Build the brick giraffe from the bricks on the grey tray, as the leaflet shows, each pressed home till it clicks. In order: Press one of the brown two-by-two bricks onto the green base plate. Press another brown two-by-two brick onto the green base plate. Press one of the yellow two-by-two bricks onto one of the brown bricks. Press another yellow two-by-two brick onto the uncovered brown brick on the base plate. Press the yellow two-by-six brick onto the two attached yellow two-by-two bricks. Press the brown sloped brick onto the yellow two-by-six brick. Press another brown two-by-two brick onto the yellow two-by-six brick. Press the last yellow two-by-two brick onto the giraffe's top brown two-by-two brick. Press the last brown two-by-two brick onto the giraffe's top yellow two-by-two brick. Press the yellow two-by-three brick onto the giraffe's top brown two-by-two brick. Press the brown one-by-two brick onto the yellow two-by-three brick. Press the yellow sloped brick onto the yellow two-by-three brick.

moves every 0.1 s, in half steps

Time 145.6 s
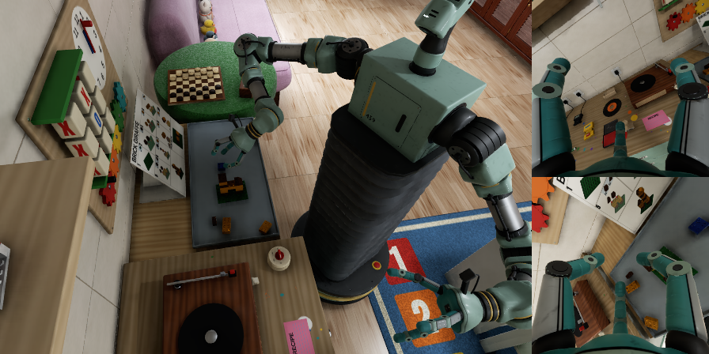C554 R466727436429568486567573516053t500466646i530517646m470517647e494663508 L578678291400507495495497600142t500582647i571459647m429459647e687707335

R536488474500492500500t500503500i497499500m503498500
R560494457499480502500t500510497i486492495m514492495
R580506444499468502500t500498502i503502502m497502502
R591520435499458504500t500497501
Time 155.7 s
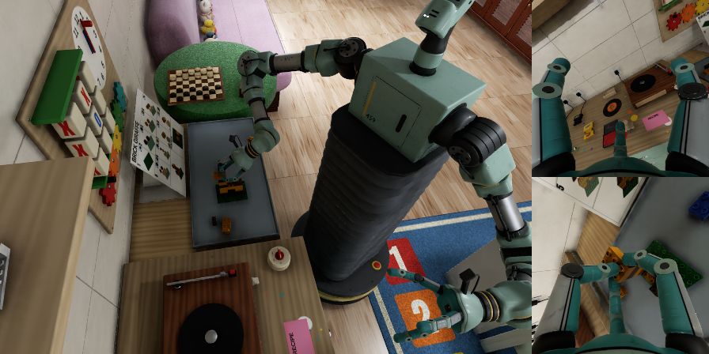C554 R466754436430569484568572513019t500488637i521498643m480499643e497677505 L578678291400507495495497600142t500582647i571459647m429459647e687707335

Rt500488498i466494480
Rt500484501i466497480m533497481
Rt500486504
Rt500497504
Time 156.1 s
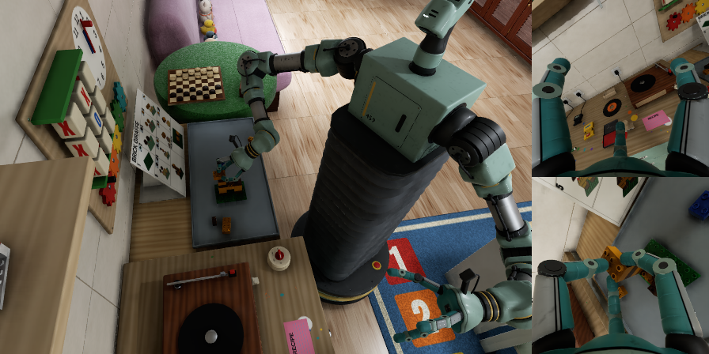C554 R466754436430569484568572513029t500473636i520497642m480497642e497677505 L578678291400507495495497600142t500582647i571459647m429459647e687707335

hold
hold
hold
hold
R506494499t500502500i482496491m517496492
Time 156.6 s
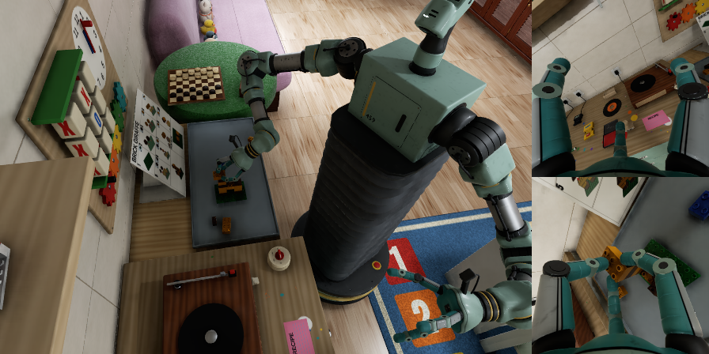C554 R466754436430569484568572513029t500473640i520497642m480497642e497677505 L578678291400507495495497600142t500582647i571459647m429459647e687707335

R506490499t500499500i499500500m501500500
R506486499t500498500i501501500m499501500
R506482499i501502500m499502500
R504476501t500501500
